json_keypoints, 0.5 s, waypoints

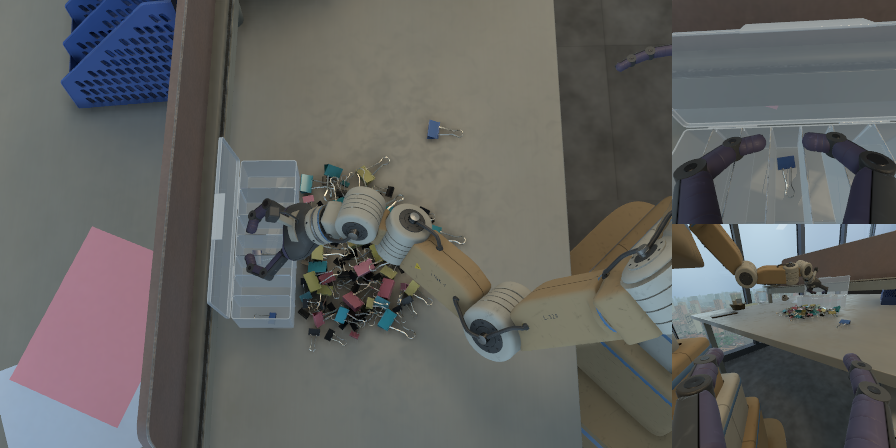R 274 -114 75, 8 99 -7, 99 -9 -13, 126, tips 0 -74 146, 0 74 147. L 563 568 79, 58 59 -56, 71 -70 0, 34, tips 0 26 130, 0 -25 131. Camera 16 736 1553, 30 -19 -94, -69 -72 -7
{"right": {"points": [263.6, -232.8, 83.9, 201.6, -106.8, 84.6, 345.9, -120.3, 66.3], "thumb": [0.0, -74.4, 146.1], "index": [0.0, 73.6, 146.7]}, "left": {"points": [493.2, 497.3, 145.6, 582.4, 549.3, 78.6, 543.7, 587.6, 78.9], "thumb": [0.0, 25.8, 130.0], "index": [0.0, -25.2, 130.9]}}

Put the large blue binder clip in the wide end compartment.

{"right": {"points": [263.6, -232.6, 83.9, 201.6, -106.5, 84.5, 345.9, -120.2, 66.2]}, "left": {"points": [470.9, 435.9, 176.3, 564.0, 483.5, 109.3, 518.9, 528.8, 109.4], "thumb": [0.0, 29.8, 130.0], "index": [0.0, -30.2, 130.9]}}
